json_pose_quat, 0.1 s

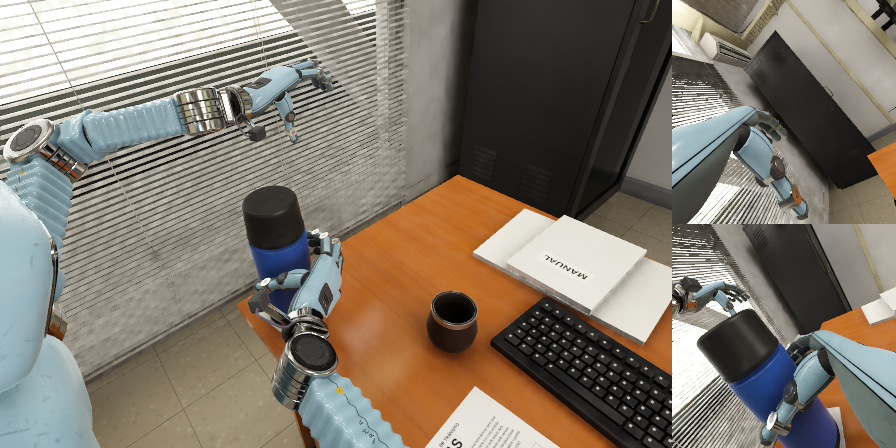R 509 128 152, -24 92 -30, 97 26 3, 108, tips 16 22 126, 25 156 127, 6 156 127, -11 156 122, -28 156 103. L 712 316 314, 49 11 -86, -84 -19 -50, 108, tips 16 -23 126, 25 -156 128, 7 -155 127, -12 -156 122, -28 -155 103. Camera 294 -348 618, 45 66 -61, 78 -61 -9
{"right": {"position": [0.509, 0.128, 0.152], "rotation": [0.462, -0.484, -0.645, -0.369], "gripper": 0.108, "thumb": [0.016, 0.022, 0.126], "index": [0.025, 0.156, 0.127], "middle": [0.006, 0.156, 0.127], "ring": [-0.011, 0.156, 0.122], "little": [-0.028, 0.156, 0.103]}, "left": {"position": [0.712, 0.316, 0.314], "rotation": [0.203, -0.755, 0.601, -0.163], "gripper": 0.108, "thumb": [0.016, -0.023, 0.126], "index": [0.025, -0.156, 0.128], "middle": [0.007, -0.155, 0.127], "ring": [-0.012, -0.156, 0.122], "little": [-0.028, -0.155, 0.103]}}

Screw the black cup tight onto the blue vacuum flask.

{"right": {"position": [0.518, 0.096, 0.166], "index": [0.025, 0.157, 0.127], "ring": [-0.012, 0.156, 0.122]}, "left": {"thumb": [0.016, -0.022, 0.126], "index": [0.025, -0.156, 0.127], "middle": [0.006, -0.156, 0.127], "ring": [-0.012, -0.155, 0.122], "little": [-0.028, -0.156, 0.104]}}
